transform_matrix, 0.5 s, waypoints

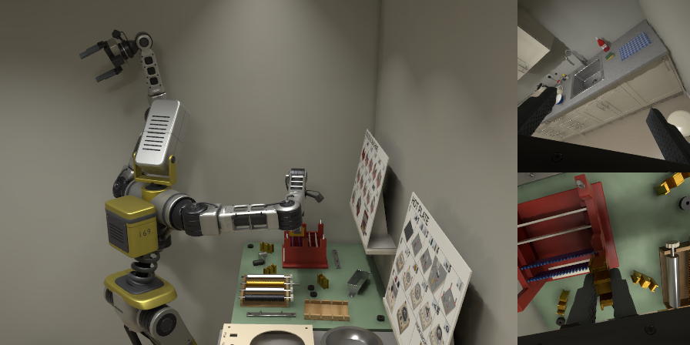R 471 -275 1018, 0 1 -100, -72 -70 -1, 17. L -21 276 1625, -78 47 -42, 59 31 -75, 110. Base. Camera -906 -1544 1806, 65 70 -29, 73 -68 -1
right matrix: 0.697 -0.717 -0.002 0.471 -0.717 -0.697 0.013 -0.275 -0.011 -0.007 -1.000 1.018; gripper: 0.017
left matrix: 0.217 0.587 -0.780 -0.021 0.828 0.312 0.465 0.276 0.517 -0.747 -0.418 1.625; gripper: 0.110
base: 0.000 0.000 0.000

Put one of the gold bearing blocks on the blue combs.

right matrix: 0.701 -0.714 -0.002 0.471 -0.714 -0.701 0.013 -0.275 -0.010 -0.008 -1.000 1.012; gripper: 0.000
left matrix: 0.217 0.587 -0.780 -0.021 0.828 0.312 0.465 0.277 0.516 -0.747 -0.418 1.624
